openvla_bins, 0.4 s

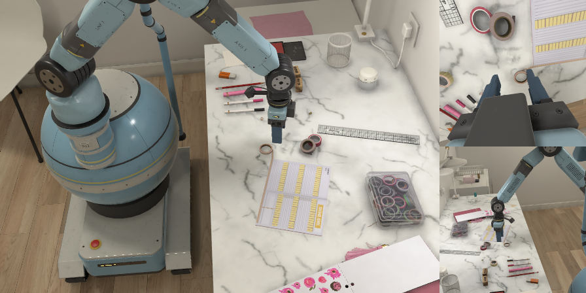R 176 -44 1509, 8 68 73, -23 72 -65, 54. Camera 1146, -8 -68 -73

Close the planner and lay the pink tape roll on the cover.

104 137 131 128 128 128 146
